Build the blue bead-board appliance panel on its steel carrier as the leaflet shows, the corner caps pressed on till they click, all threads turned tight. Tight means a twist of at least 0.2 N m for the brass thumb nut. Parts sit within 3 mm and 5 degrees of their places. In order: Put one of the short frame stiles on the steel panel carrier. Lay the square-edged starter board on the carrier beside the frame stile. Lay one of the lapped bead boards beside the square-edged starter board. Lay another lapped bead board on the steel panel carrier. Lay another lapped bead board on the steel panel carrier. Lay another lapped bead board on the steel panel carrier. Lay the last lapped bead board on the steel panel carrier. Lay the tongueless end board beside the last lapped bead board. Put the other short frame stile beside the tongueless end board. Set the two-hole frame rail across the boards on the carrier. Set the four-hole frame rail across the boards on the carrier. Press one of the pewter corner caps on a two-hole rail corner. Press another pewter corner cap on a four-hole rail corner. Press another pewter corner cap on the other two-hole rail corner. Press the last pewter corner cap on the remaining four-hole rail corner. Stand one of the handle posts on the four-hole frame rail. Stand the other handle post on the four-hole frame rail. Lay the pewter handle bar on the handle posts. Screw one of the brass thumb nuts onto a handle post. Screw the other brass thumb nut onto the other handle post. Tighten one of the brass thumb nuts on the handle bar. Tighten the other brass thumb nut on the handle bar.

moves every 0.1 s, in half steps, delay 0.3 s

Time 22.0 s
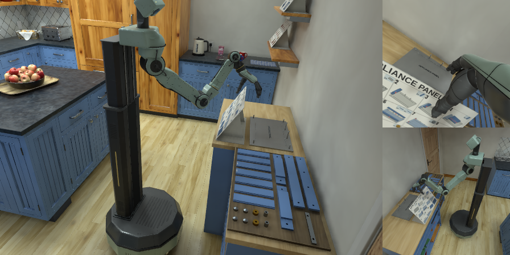C528 R607652662500600500596500474115t519487648i527625649m505626650r484626645e527660641

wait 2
Ri501500500m501500500r500488501
Ri502500500m502500500r500451492
Ri503500500m502500500r502430465
Rm502500500r503439437
Rr504471444
hold
Rr500500491
Ri500499500
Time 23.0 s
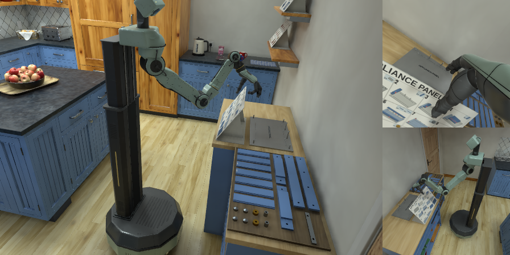C528 R607652662500600500596500474115t519487648i530625649m507626650r485555612e527660641

R505498484t500504501i500494501m500496500
R514496458t500507501i500491501m500493500
R521494430t500510501i500489500m500490500
R530492410t500510500i500489500m500489500
R533492399t500510500i500490500m500489500
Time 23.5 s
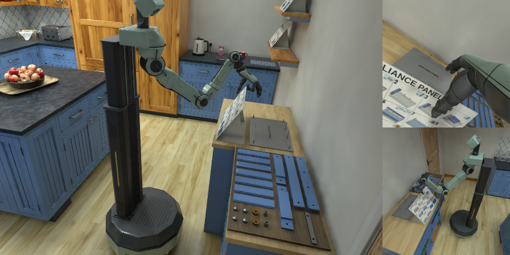C528 R607652661500600500596500474115t519488648i530623650m508625650r487548580e527660640

R534494397500498500500t500511500i500490500m500489500
R534502397t500511500i500489500m500489500
R534512397500498500500t500512500i501489500m500489500
R533524399t500511500i501495500m500489500
R533536401499498498500t500503500i500496500m500495500
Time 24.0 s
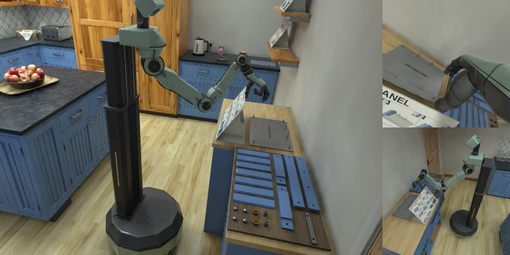C528 R615650637500600500597500474085t520503649i530605650m508608650r487548580e533659626

R531548406499498498500t500503500i500498500m500496500
R528556411499498498500t500498500i500499500m500499500
R527564414499498498500t500506499i500497499m500496499r500500498
R527568415499498498500t500501500i500499500m500499500r500500499
R526570418499498498500t500503500i500498500m500499500
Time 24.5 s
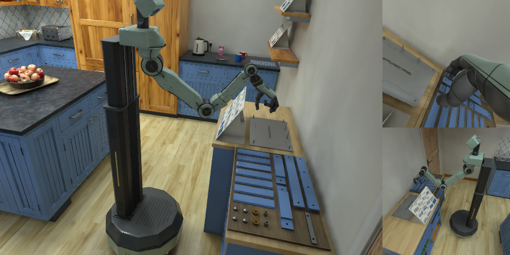C528 R624658609499600500597501477061t520515649i531595650m508596650r487548580e534661608

R527570420499498498500i500501500m500501500r500500501
R527568420499498498500t500501500
R527568420i500501500
R526570418499498498500
R527570420
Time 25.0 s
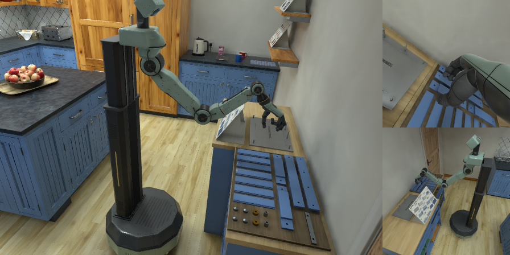C528 R633678583499600500598501479056t520518649i531593650m508594650r487548579e529665594

R526572424
R522572432
R516568451
R510558474
R505540490
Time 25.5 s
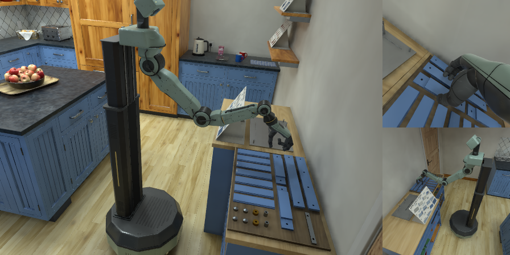C528 R640698561499600500598501481056t520519649i531594650m508594649r487549580e530662583

hold
hold
hold
R501500502
hold
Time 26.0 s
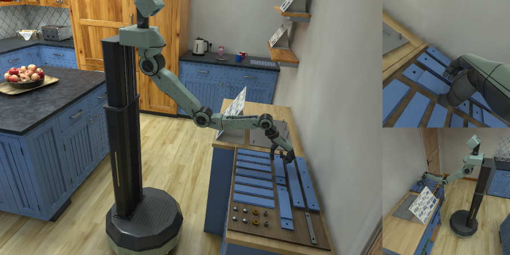C528 R642709555500600500598500480056t520519649i531594650m508594649r487549580e530662582

hold
R501500502
hold
hold
R500502500
R499514496
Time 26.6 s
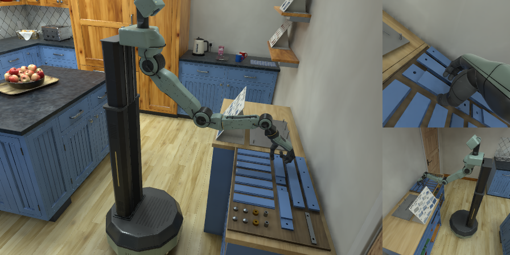C528 R642709556500600500598500480056t520519649i531594650m508594649r487549580e529662582

R498528494
R498530494502500499500
R499524498
R497516499
R498508501
R492502501
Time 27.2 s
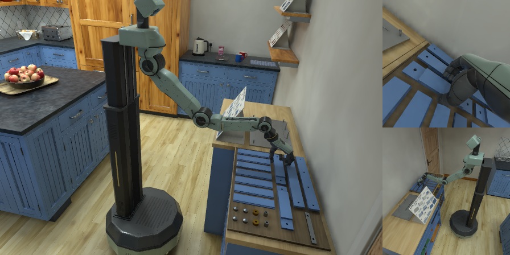C528 R642713555500600500598500480056t520519649i531594650m508594649r487549580e529662582

R486500502
R482500504
R484500503
R490502501
Rm501499501
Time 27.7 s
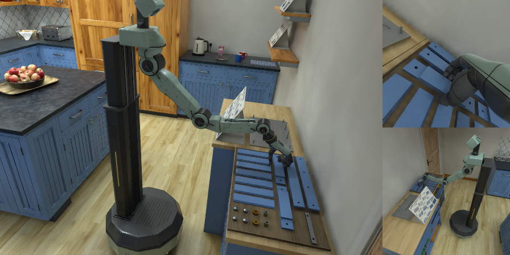C528 R640715555501600500598500480056t520519649i531594650m508594649r487549580e527664582

R504504499
R510508499
R508514499
R504514499
hold
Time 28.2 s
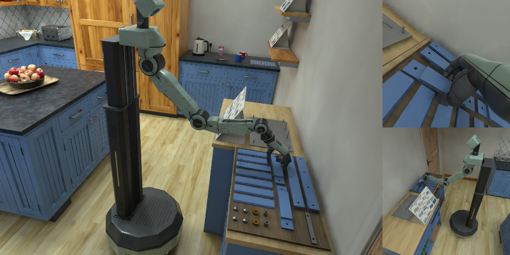C528 R638715555501600500598499480056t520519649i531594650m508593650r487549580e525666582

R500500500m499500500
hold
hold
Rt500503500i500497500m500495499
Rt500507500i500493500m500492499
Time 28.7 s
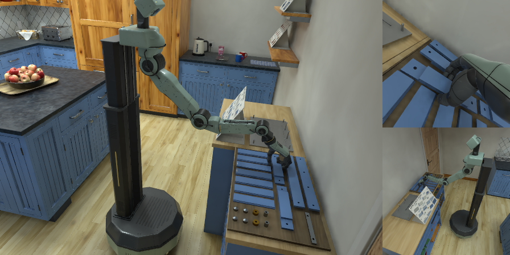C528 R639718555500600500598500480056t520519649i531594650m508594650r487549580e527665582

Rt500510500i500490500m500493500
Rt500510500i500489500m500502500
Rt500511498i499497499m500495498r500500498
Rt502524494i498491497m500488496r500500496
Rt503534490i498485496m499483495
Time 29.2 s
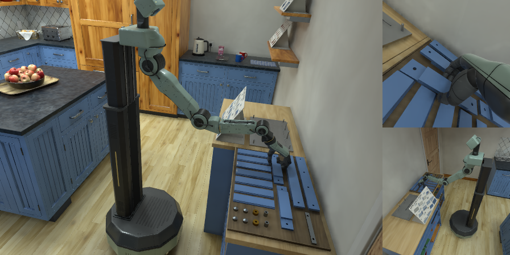C528 R639718555500600500598500480047t520523649i531589650m508589650r487549580e527665582

Ri498483496r500500496
Rt503534490i498481496m499481495r500500497
Rr500500497
Ri499481496r500500497
Rr500501497
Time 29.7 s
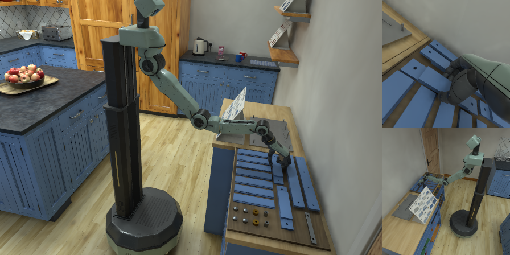C528 R639718555500600500598500480044t520526648i530589650m507589649r487549575e527665582

hold
Rm500483495r500501497
hold
hold
Ri498482496r499501498
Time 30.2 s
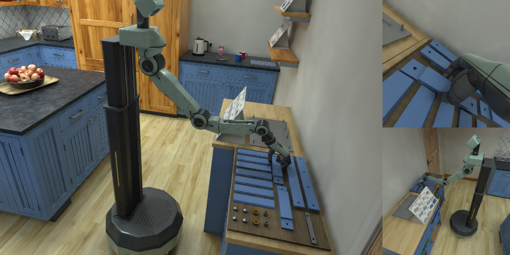C528 R639718555500600500598500480044t520525649i531588650m508588650r487550570e527665582

R497498499
hold
R500500500
R500496500
R500474500
R500448500500502500500
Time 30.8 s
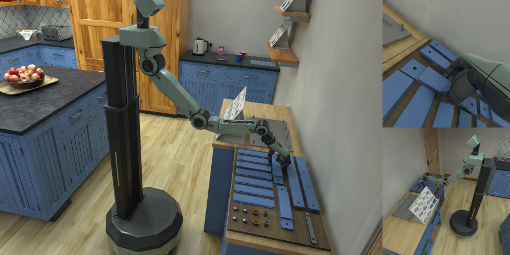C528 R639718555500600500598500480044t520525649i531588650m508588650r486551567e526665582

R498424501500508500500
R498410501500514500500
R501402502501522502500
R501402502501530502500
R500406500500534500500
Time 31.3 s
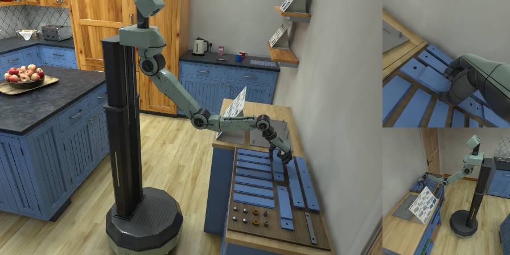C528 R639708555501600500597499478044t520525649i531588650m508588650r486551567e527665582

R498410501499534503500
R499412503499534503500
R500414500500536500500
R500414500500536500500
R501410502501534502500
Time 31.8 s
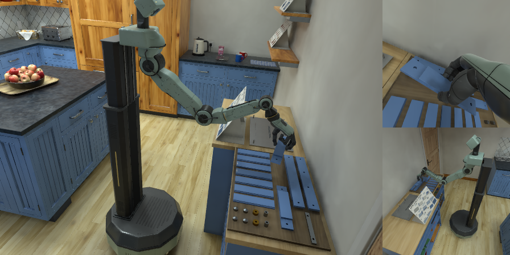C528 R638682555501600500588500452044t520525649i531588650m508588650r486551567e533659585

R498406501499534503500
R496402501499532503500
R494404502500524500500
R490410503500514500500
R482432504499508503500
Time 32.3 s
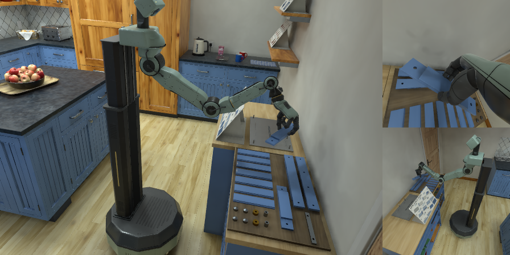C528 R638655555501600500565500424044t520525649i531588650m508588650r486551567e544643589

R476458504
R484482503
R496494501
hold
hold
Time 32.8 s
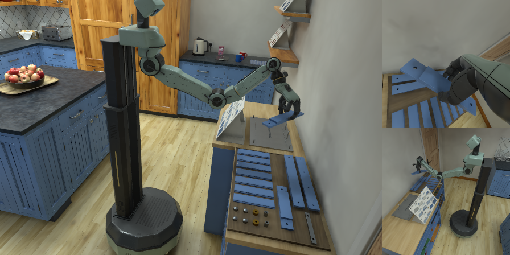C528 R634638556501600500557500418044t520525649i531588650m508588650r486551567e548636589

hold
B500500503
B500500507
B500500512
B499500517
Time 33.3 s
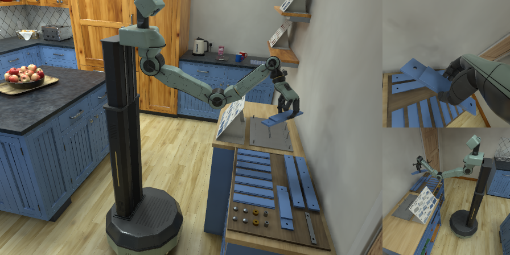C528 R634637556500600500557500418044t520525649i531588650m508588650r486551567e548635589

B499500522
R499498502 B499500527
B499500532
B499500536
B499500540
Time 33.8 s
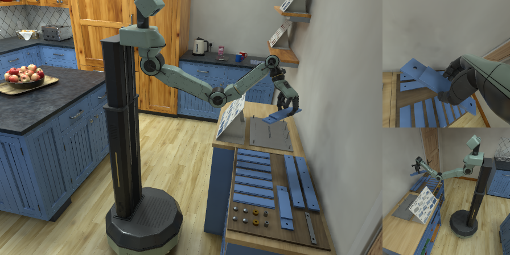C528 R636637566500600500561500421044t520525649i531588650m508588650r486551567e549635595

B498500544
R498498502 B498500547
R498498502 B499500551
B499500555
R500500502500498500500 B498500557
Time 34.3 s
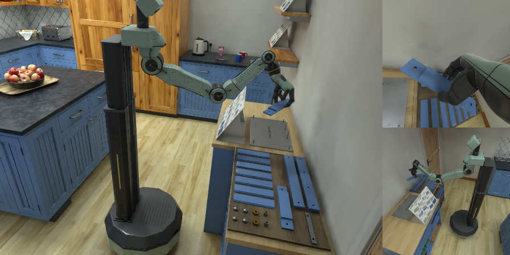C528 R640637600500600500573500432044t520525649i531588650m508588650r486551567e549635616

B498500560
B498500563
B497500564
B497500566
B498500568
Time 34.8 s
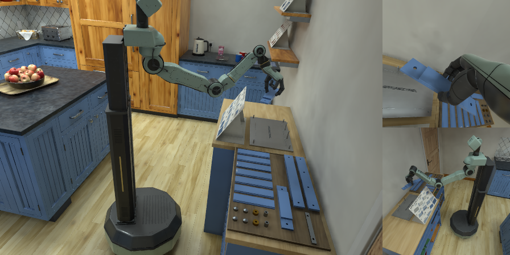C528 R637637640500600500585500448044t520525649i531588650m508588650r486551567e545636636

B498500569
B498500569
B498500570
B498500570
B497500569
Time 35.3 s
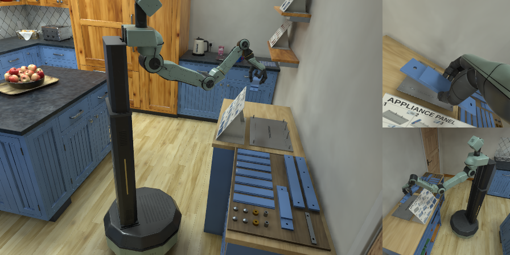C528 R621637691500600500596500471044t520525649i531588650m508588650r486551567e534636663

R500498500 B497500568
Rt502535489r500501500 B498500567
B498500566
B498500564
B498500561
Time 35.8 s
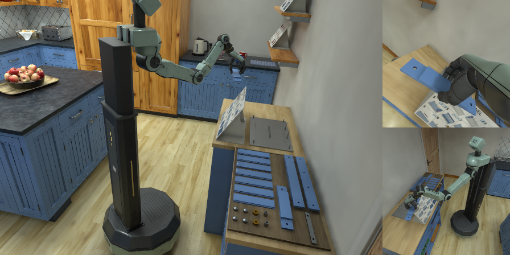C528 R588637741500600500600500501044t520525649i531588650m508588650r486551567e510635692

B498500559
B498500556
B498500553
B498500550
B498500547
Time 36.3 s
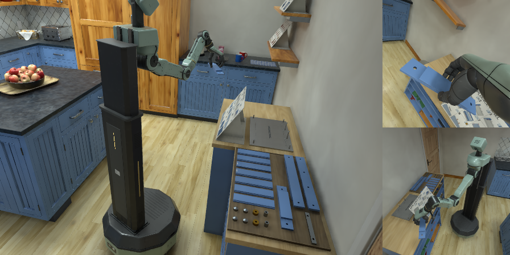C528 R555637772500600500598500522044t519525649i531588650m508588650r486552567e493635705

B499500543
R501498497 B499500538
B499500534
R504500498 B499500529
B499500525
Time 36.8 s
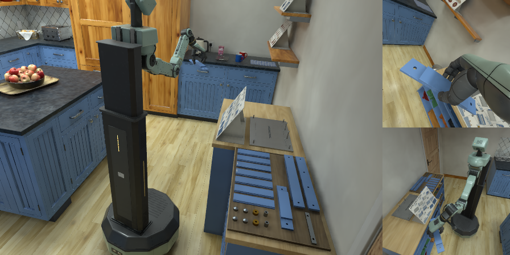C528 R519637793500600500591500542044t519525649i531588650m508588650r486552567e470636715

B499500520
B499500515
R502498499 B500500510
B500500506
hold
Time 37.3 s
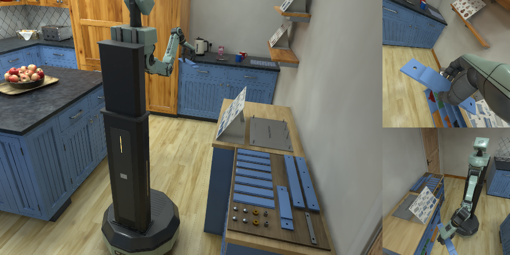C528 R502637799500600500587500550044t519525649i531588650m508588650r486552567e461636717

hold
hold
R506512478
R513528456
R518542437
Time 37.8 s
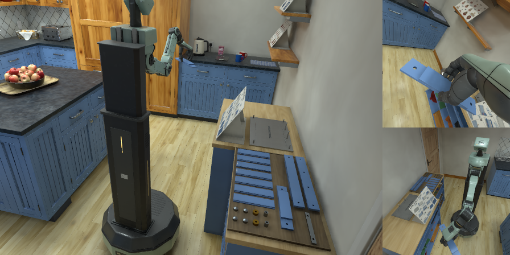C528 R498637801500600500586500552044t519525649i531588650m508588650r486552567e459636718

R521548425
R525554417
R525554417
R525556417
R524556415
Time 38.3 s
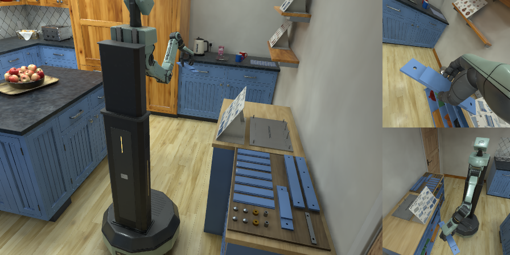C528 R502647785500600501586499552044t519525649i531588650m508588650r486552567e462654706

R526556414
R526556414498502501500
R524556415498508501500
R522554420498514501500
R519550430498524501500
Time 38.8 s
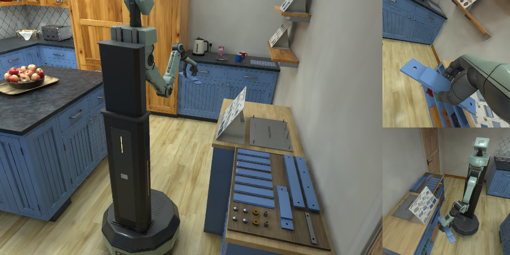C528 R509661764500600501586499552044t519525649i531588650m508588650r486552567e464669692

R518546437497532499500
R516542444497536499500
R515542447498536501500
R516544448498536501500
R515548451497534499500
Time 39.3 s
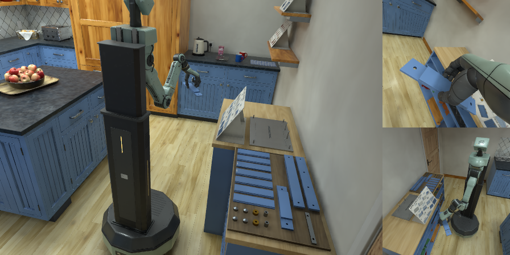C528 R514676743500600501593499536044t519525649i531588650m508588650r486552567e461682675

R511550463499526498500
R505544481500516500500
R501526493
hold
R500500500
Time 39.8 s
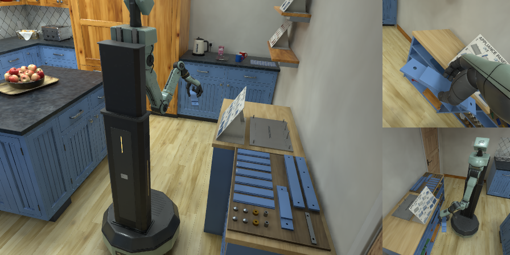C528 R518689730500600501600500505044t519525649i531588650m508588650r486552567e458687666

hold
hold
Rt504535489 B503500501
R500498500499502498500 B507500501
B513500500
B518500500
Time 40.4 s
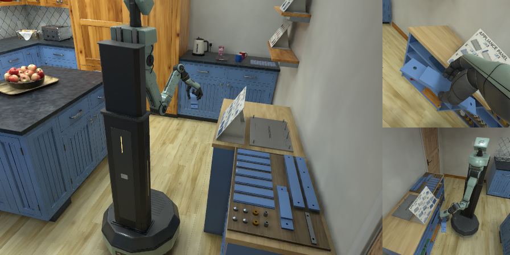C528 R518692729500600500600500502044t519525649i531588650m508588650r486552567e457688664

B523500500
B528500500
R500500500 B533500500
B537500501
B541500501
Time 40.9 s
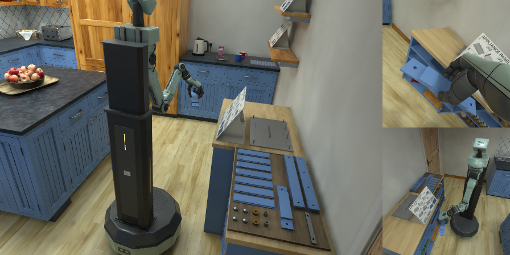C528 R521692738501600500600499502044t520526649i531588650m508588650r486552567e459688672

B545500501
B549500501
B553500501
B555500501
B558500502
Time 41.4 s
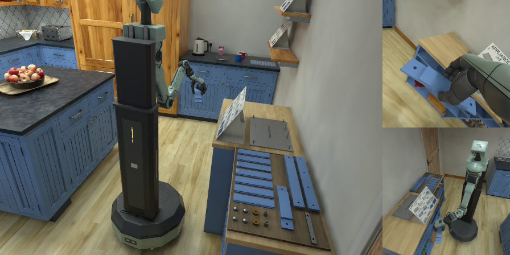C528 R528692760501600500600499502044t520526649i531588650m508588650r486552567e466688692

B560500502
B562500501
B563500501
B565500502
B565500502
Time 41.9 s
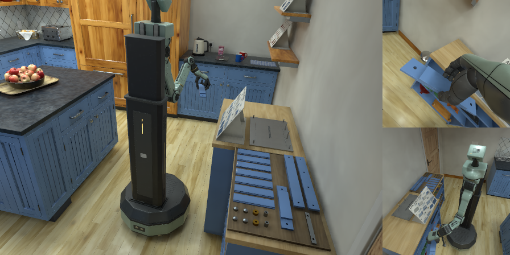C528 R539692794501600500600499503044t520526649i531588650m508588650r486552567e478688728

B565500502
B565500502
B564500502
B563500501
B561500501
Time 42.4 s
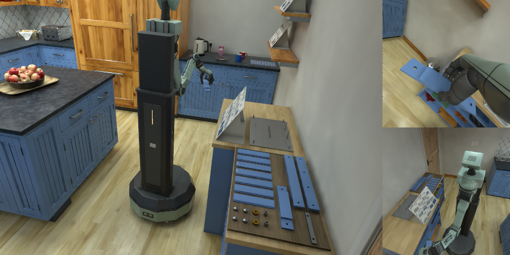C528 R549692825501600500600499503044t520526649i531588650m508588650r486552567e487688756

B559500501
B557500502
B555500502
B552500501
B547500501
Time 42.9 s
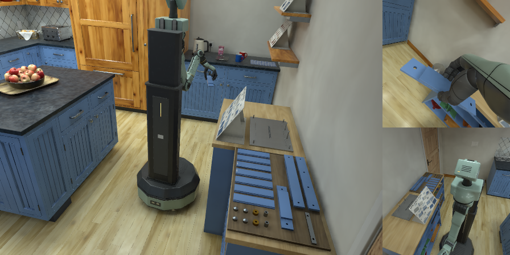C528 R560692861501600500600499504044t520526649i531588650m508588650r486552567e499688795

B543500501
B540500501
B536500501
B531500501
B526500500
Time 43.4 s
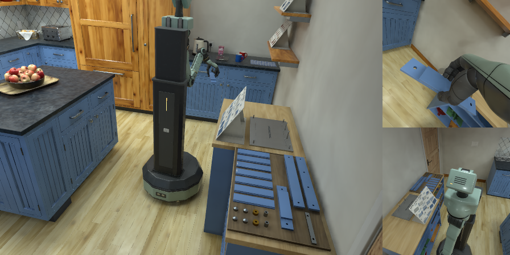C528 R566692884501600500600499504044t520526649i531588650m508588650r486552567e505688815

B521500500
B516500500
B511500500
B506500500
B502500499
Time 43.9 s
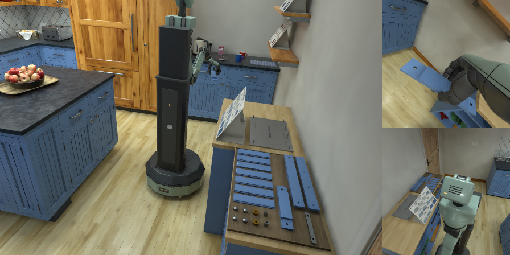C528 R571692899501600500600499504044t520526649i531588650m508588650r486552567e511688833

B500500495
B501500488
B502500481
B502500475
R502500499 B503500470
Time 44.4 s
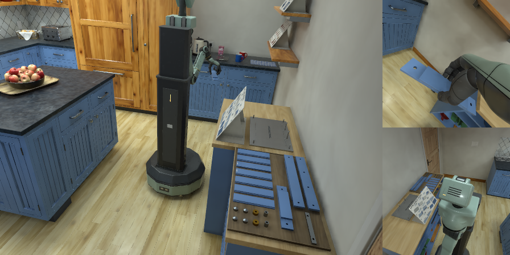C528 R572692900501600500600499503044t520526649i531588650m508588650r486552567e512688834

B504500464
B504500459
B504500455
R502500499 B505500450
B506500446
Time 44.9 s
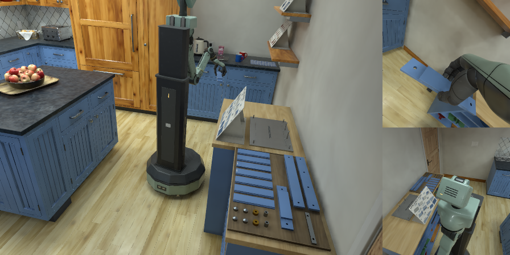C528 R589692889501600500600499490044t520526649i531588650m508588650r486552567e520688832

Rt502535489i499482496 B506500442
B506500439
B507500437
B507500435
B507500433
